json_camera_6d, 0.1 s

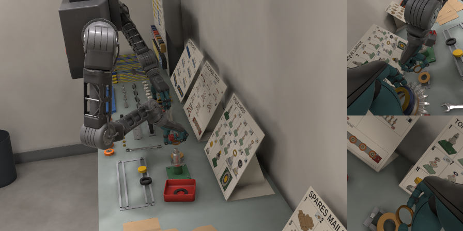R 12 129 2014, 9 91 41, 97 -16 15, 20, tips 17 22 106, 17 71 107, 6 44 66, -10 42 59. L -60 -51 2118, 10 91 41, -56 -29 77, 82, tips 15 2 125, 23 -95 125, 6 -96 126, -10 -43 56. Camera 1024, -9 -91 -41
{"right": {"position": [0.012, 0.129, 2.014], "rotation": [-0.203, -0.383, 0.901, 0.975, -0.163, 0.151], "gripper": 0.020, "thumb": [0.017, 0.022, 0.106], "index": [0.017, 0.071, 0.107], "middle": [0.006, 0.044, 0.066], "ring": [-0.010, 0.042, 0.059]}, "left": {"position": [-0.060, -0.051, 2.118], "rotation": [-0.821, 0.305, -0.483, -0.563, -0.291, 0.773], "gripper": 0.082, "thumb": [0.015, 0.002, 0.125], "index": [0.023, -0.095, 0.125], "middle": [0.006, -0.096, 0.126], "ring": [-0.010, -0.043, 0.056]}}

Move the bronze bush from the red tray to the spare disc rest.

{"right": {"position": [0.015, 0.152, 2.026], "rotation": [-0.202, -0.387, 0.900, 0.975, -0.164, 0.148], "gripper": 0.017, "thumb": [0.017, 0.024, 0.106], "index": [0.017, 0.068, 0.106], "middle": [0.006, 0.044, 0.066], "ring": [-0.010, 0.042, 0.059]}, "left": {"position": [-0.060, -0.053, 2.117], "rotation": [-0.821, 0.305, -0.483, -0.563, -0.291, 0.773], "gripper": 0.067, "thumb": [0.017, -0.047, 0.118], "index": [0.021, -0.068, 0.124], "middle": [0.007, -0.072, 0.123], "ring": [-0.010, -0.043, 0.056]}}
